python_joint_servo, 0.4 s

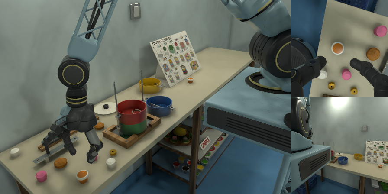R joints -40 38 8 114 -6 23 39, 479 463 109, 4 10 -99, 97 22 6, 50, tips 0 -40 176, 30 125 157, 0 33 177, -30 123 158. Torso joints 557. Base. Camera -72 759 592, 59 -67 -45, -76 -64 -4
arm.servo_j([-0.703, 0.656, 0.138, 1.991, -0.098, 0.400, 0.676])
arm.gripper.move(0.050)
arm.move_thumb(0.000, -0.040, 0.176)
arm.move_index(0.030, 0.125, 0.157)
arm.move_middle(0.000, 0.033, 0.177)
arm.move_ring(-0.030, 0.123, 0.158)
torso.move(0.557)
base.move(0.000, 0.000, 0.000)

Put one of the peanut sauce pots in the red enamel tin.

arm.servo_j([-0.708, 0.663, 0.137, 1.987, -0.098, 0.392, 0.679])
arm.gripper.move(0.049)
arm.move_thumb(0.000, -0.037, 0.176)
arm.move_index(0.030, 0.124, 0.157)
arm.move_middle(0.000, 0.035, 0.179)
arm.move_ring(-0.030, 0.125, 0.157)
